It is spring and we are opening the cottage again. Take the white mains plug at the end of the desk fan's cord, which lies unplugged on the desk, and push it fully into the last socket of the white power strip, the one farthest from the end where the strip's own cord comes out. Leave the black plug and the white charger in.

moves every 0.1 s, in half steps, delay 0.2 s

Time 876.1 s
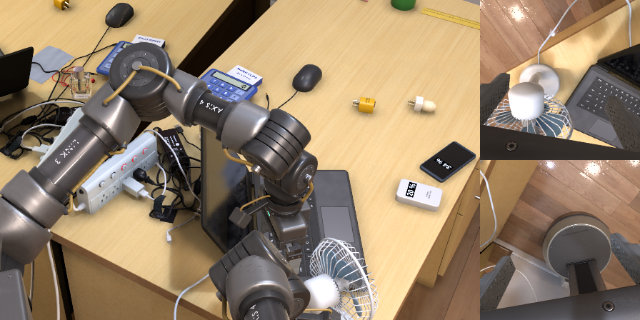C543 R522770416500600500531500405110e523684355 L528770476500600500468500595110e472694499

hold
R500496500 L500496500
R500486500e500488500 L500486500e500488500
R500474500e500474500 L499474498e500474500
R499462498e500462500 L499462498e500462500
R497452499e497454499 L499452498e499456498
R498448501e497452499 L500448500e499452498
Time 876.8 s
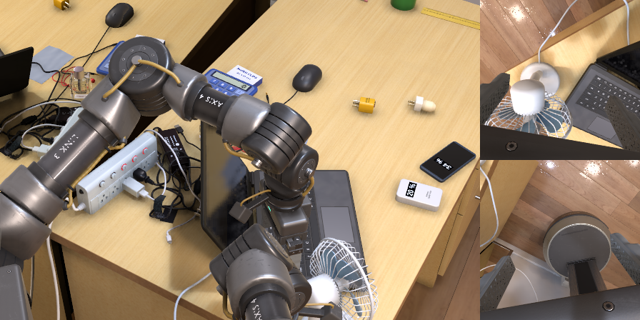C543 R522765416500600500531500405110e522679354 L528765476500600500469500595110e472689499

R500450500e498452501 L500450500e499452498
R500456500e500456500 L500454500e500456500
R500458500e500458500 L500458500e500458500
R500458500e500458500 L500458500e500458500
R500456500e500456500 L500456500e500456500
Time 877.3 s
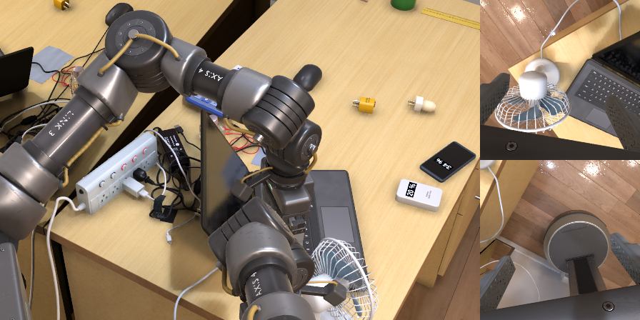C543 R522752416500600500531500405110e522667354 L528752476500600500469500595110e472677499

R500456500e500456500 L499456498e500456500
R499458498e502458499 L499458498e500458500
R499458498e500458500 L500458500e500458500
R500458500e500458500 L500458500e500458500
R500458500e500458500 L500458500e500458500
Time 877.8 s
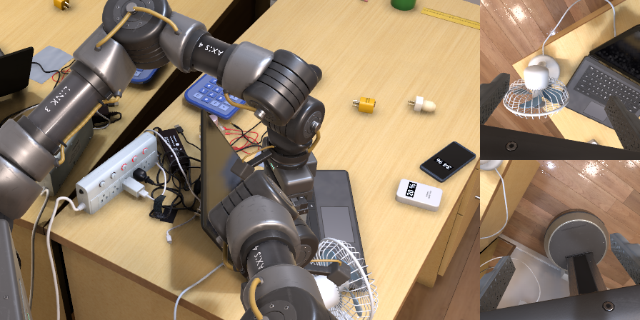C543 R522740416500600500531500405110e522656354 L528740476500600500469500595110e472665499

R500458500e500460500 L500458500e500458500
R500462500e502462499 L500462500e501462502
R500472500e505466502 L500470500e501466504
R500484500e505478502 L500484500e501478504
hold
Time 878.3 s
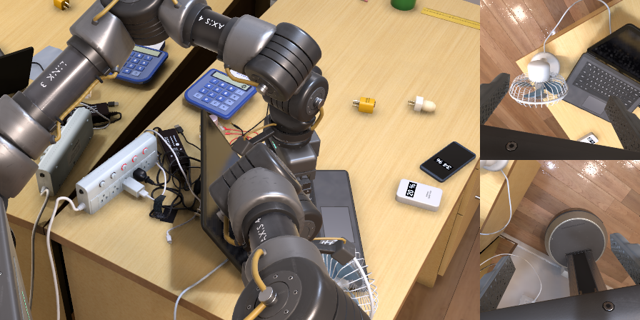C543 R522730416500600500531500405110e522645354 L528730476500600500469500595110e472655499

hold
hold
hold
hold
L485510512499504498460e480498516
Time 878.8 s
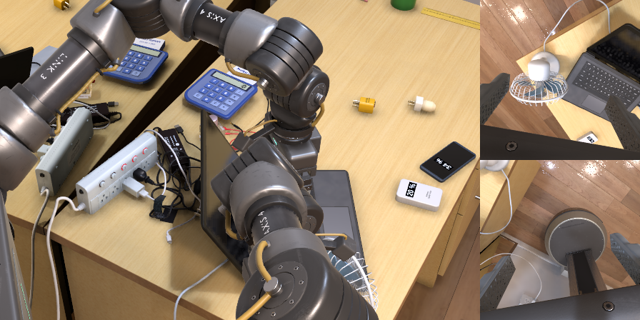C543 R522730416500600500531500405110e523644355 L528730476500600500468500595110e472654499

L470524530499508496460e459498534
L458538553494512496460e439500549
L451544571492514494460e430512559
L447548578488516496460e427530564
L449548578487518498471
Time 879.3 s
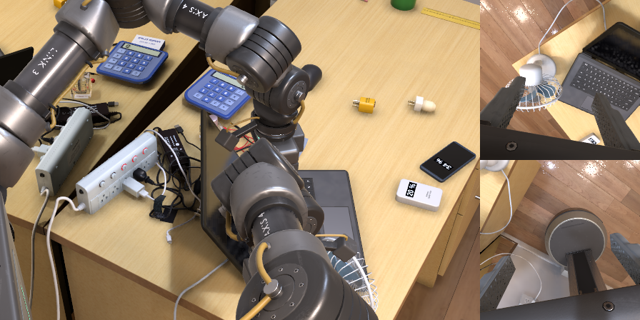C543 R522730416500600500531500405110e523644355 L520737486503600497476504597063e461655508

L450550573487518498500
L449552571489518500500
L446554568489518500500
L445556566489518500500
L443558565489518500500
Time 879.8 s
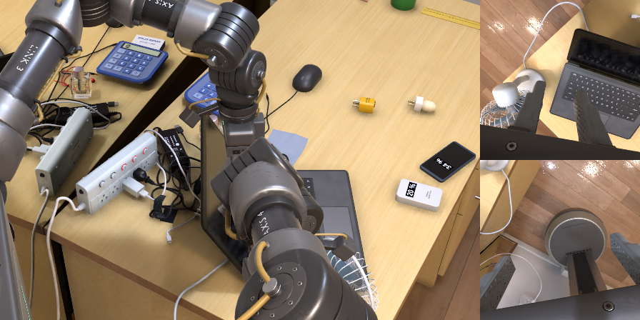C543 R522730416500600500531500405110e523645355 L506751505503599484493516598034e445666522

L444560563489518500500
L446564562490520497500e459550523
L447566559492520496500e467554520
L446568558492518496500e468552518
L448572557494518494500e472550512
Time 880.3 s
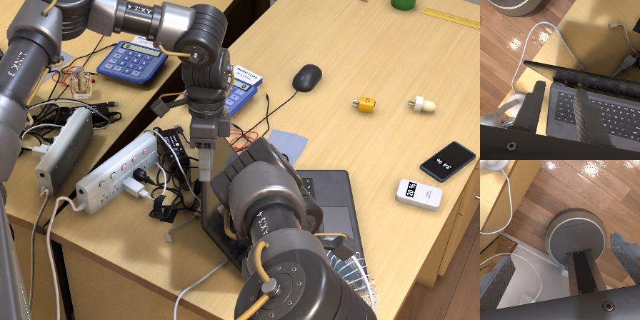C543 R522730416500600500531500405110e523644355 L492767522501597474511525596034e434679529

L452574556495518491500e477554508
L454576555495518491500e480558509
L461578557496516489500e487556507
R499502498 L466584555499516485500e489558504
L479586554501514480500e491552499
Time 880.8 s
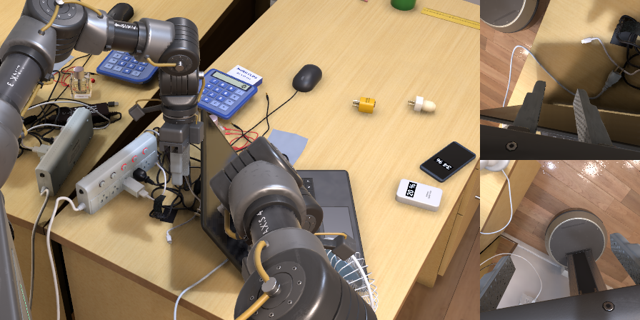C543 R522730416500600500531500405110e523644355 L479787537503595468528530591034e428693531

L492588554502512476500
L513584548504510471500
L532582542509508467500
L553572530515504465500
L566558519518500466500
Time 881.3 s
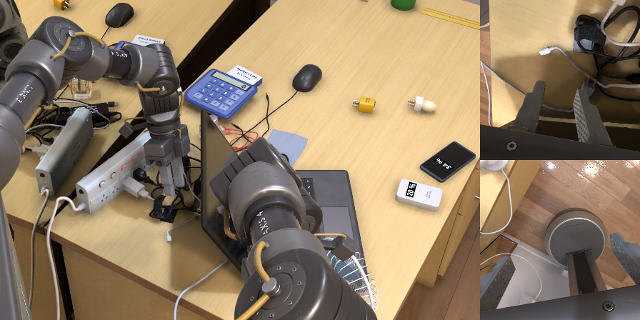C543 R522730416500600500531500405110e523644354 L479810550520593470543519588034e429708530

L560538506517498475500
L542522498514500485500
L523510494
L509502497503498497500
hold
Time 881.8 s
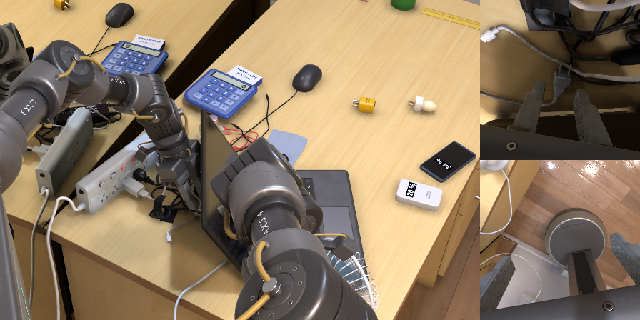C543 R522730416500600500531500405110e523644354 L491820552537591480546501589034e429717529

hold
hold
hold
hold
hold
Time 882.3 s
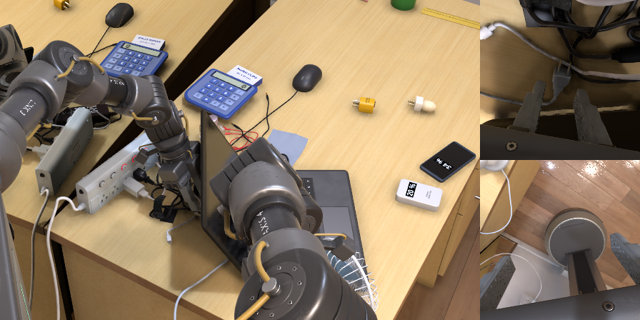C543 R522730416500600500531500405110e523644355 L491820552538591481545500589034e429716529

hold
L507516495
L514532491
L516538490
L515532495
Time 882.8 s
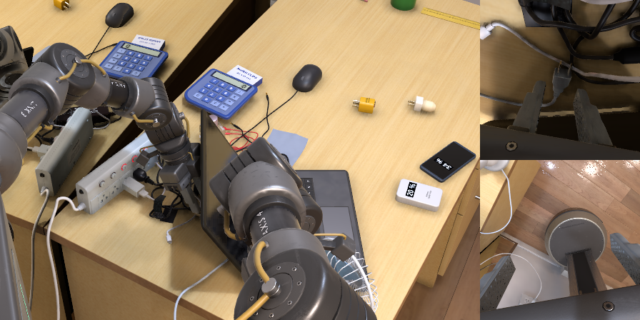C543 R522730416500600500531500405110e523644355 L492823552538591481545500589034e431719528

L511522496
L505514496502498499500
L501506497
hold
L500500500
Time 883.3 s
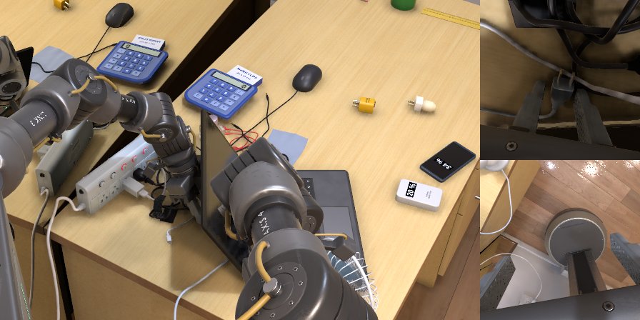C543 R522730416500600500531500405110e523644355 L495829550538591481545500589034e434724526

L500500500500500500466
hold
hold
hold
hold
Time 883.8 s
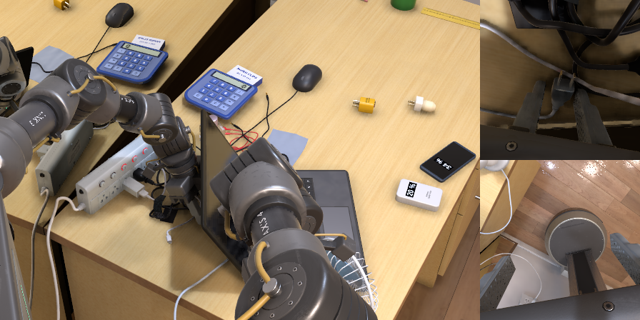C543 R522730416500600500531500405110e523644355 L495829551538591482545500590022e434724526

hold
hold
hold
L494486502
L487470505501502502500
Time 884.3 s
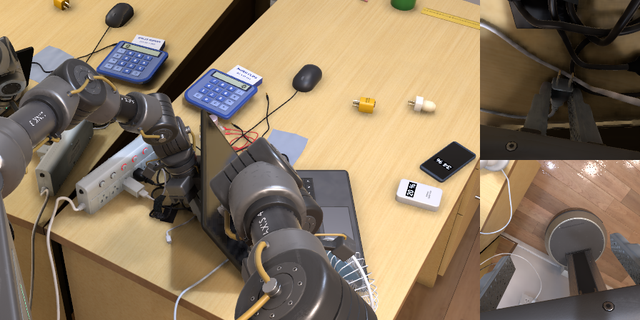C543 R522730416500600500531500405110e523644355 L495829551538591482545500590021e434724526

L474466499506510511500
L462470488513518519500e492446513
L455476480518522526500e498448511
L453480476518522527500
L454488472518522527500
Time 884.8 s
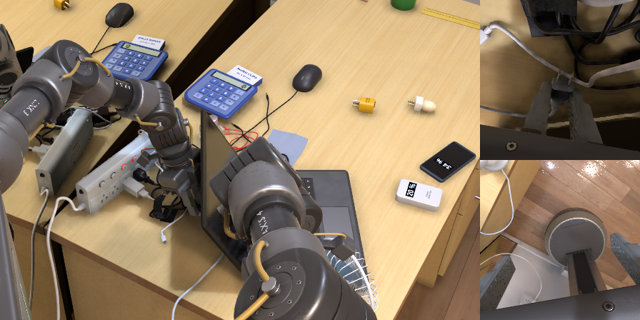C543 R522730416500600500531500405110e523644355 L487822549526596486554498584021e431713529

L455492469520520527500
L453500464522520526500
L453506457522522526500
L444514452522522526500e506506498
L436518451521520524500
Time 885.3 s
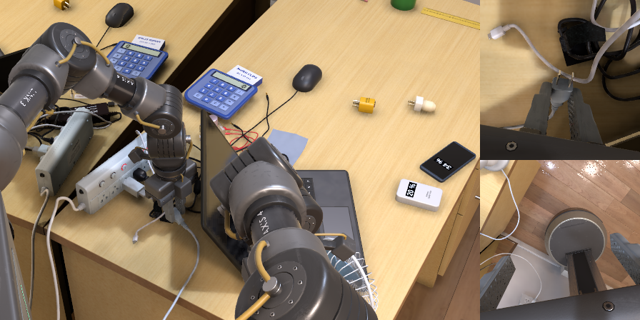C543 R522730416500600500531500405110e523644355 L475821540501600502570498572021e431707530

L424518455521520522500
L425516463520518520500e495520498
L447518483522512520500
L473524501522504520500
L491526510522500520500
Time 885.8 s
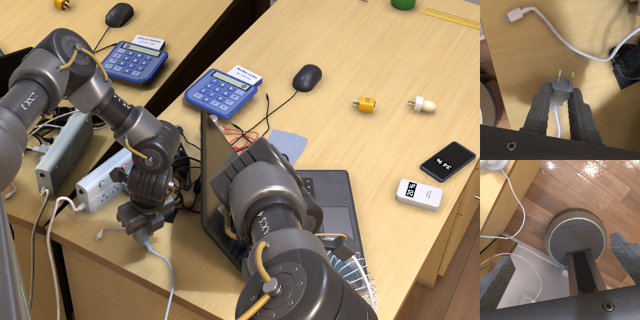C543 R522730416500600500531500405110e523644355 L458825531485596523580499559021e431712529

L494526508522500520500
L496522506518500515500
L499516503514500510500
L498510501
hold
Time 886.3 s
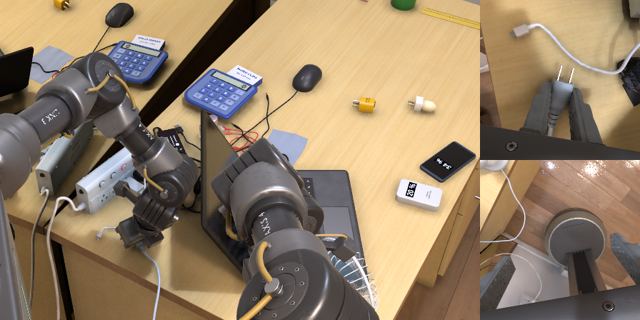C543 R522730416500600500531500405110e523644355 L457829533472588539581500559021e445719524

hold
hold
hold
hold
hold
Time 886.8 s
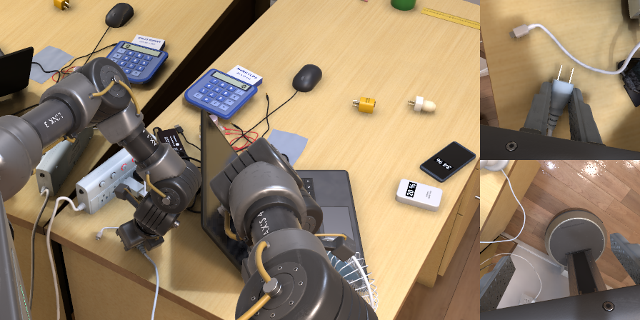C543 R522730416500600500531500405110e523644355 L456830532472587540581499559021e445720523

hold
hold
hold
hold
hold
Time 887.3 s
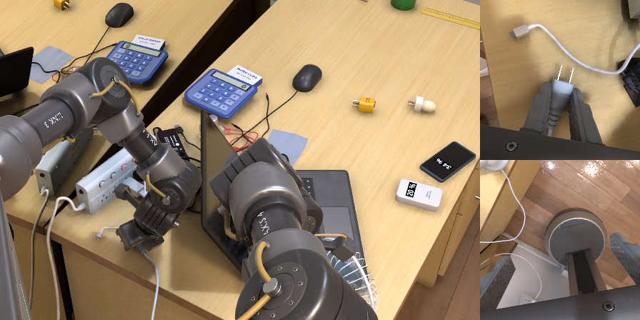C543 R522730416500600500531500405110e523644355 L456830532472587540581499559021e445720523

hold
hold
hold
hold
hold
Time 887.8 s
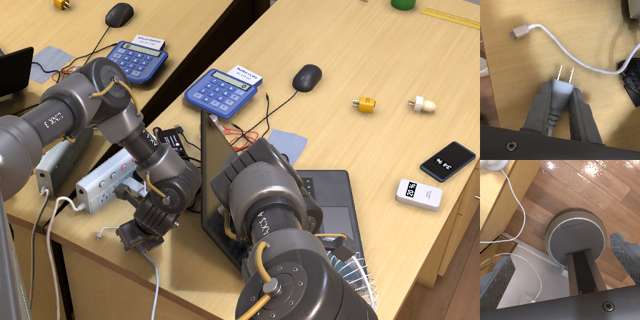C543 R522730416500600500531500405110e523644355 L456830532472587540581500559021e445720523

hold
hold
hold
hold
hold
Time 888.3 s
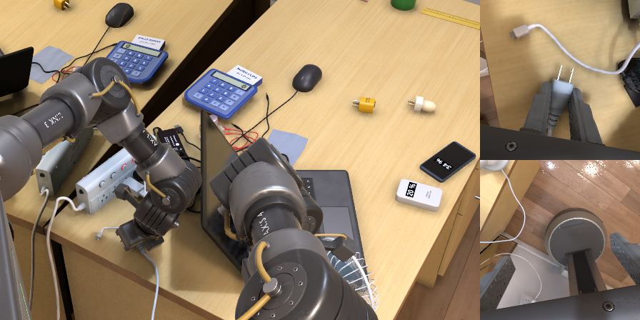C543 R522730416500600500531500405110e523644355 L456830532472587540581500559021e445720523

hold
hold
hold
hold
hold
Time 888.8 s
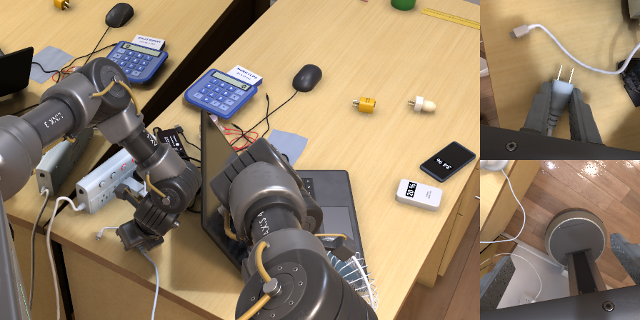C543 R522730416500600500531500405110e523644355 L456830532472587540581500559021e445720523

hold
hold
hold
hold
hold
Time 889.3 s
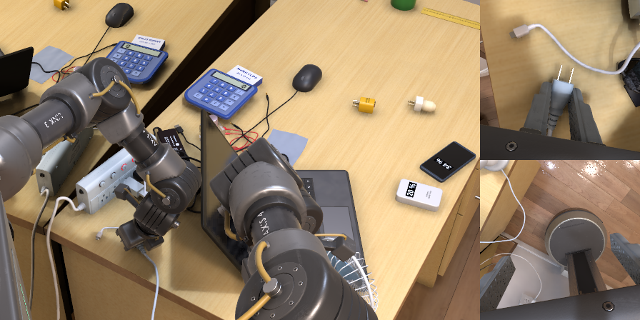C543 R522730416500600500531500405110e523644355 L456830532472587540581500559021e445720523

hold
hold
hold
hold
hold
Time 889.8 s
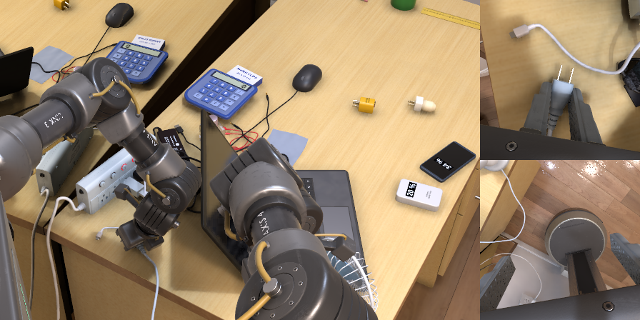C543 R522730416500600500531500405110e523644355 L456830532472587540581500559021e445720523

hold
L503482509500498500500
L507456519500496500500
L509428531497494499500
L510414541495494498500
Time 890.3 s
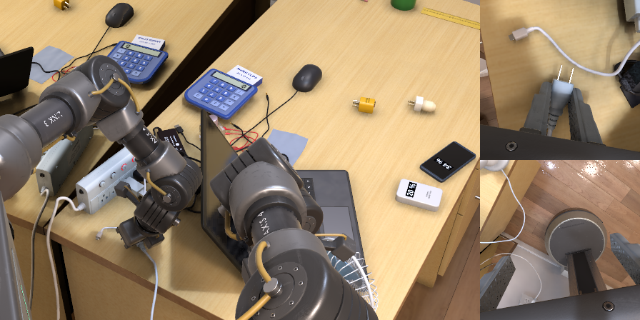C543 R522730416500600500531500405110e523644355 L457826534471587540580499560021e444717525

L512414557494492494500
L514422569494488494500
L518436579493486492500
L520446586490484489500e477464508
L522452590489482487500
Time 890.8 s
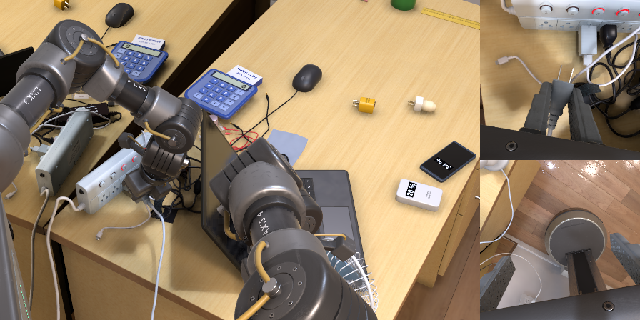C543 R522730416500600500531500405110e523644355 L461805550473591532575499567021e433704530

L524454589489480487500
L521454588489480487500
L523454587489482487500
L519460572492488490500
L511472549495492493500
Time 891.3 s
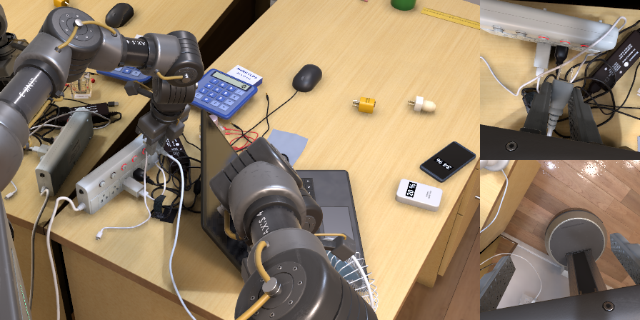C543 R522730416500600500531500405110e523644355 L466793574480597516562500579021e437700529

L507486525
hold
hold
hold
hold
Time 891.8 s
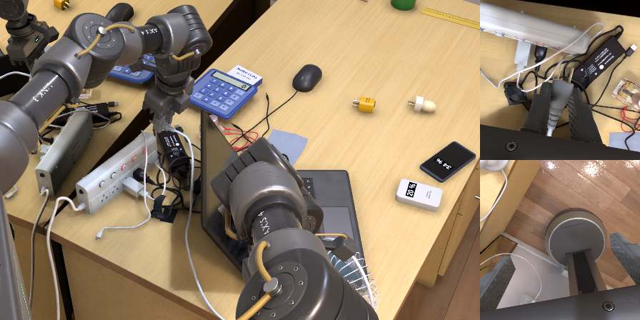C543 R522730416500600500531500405110e523644355 L468789580482597514559500581021e444700527

hold
hold
R499508498e500508500 L497506499e498504501
R499520498e500522500 L497520499e498518501
R500536500e500536500 L500534500e498534501
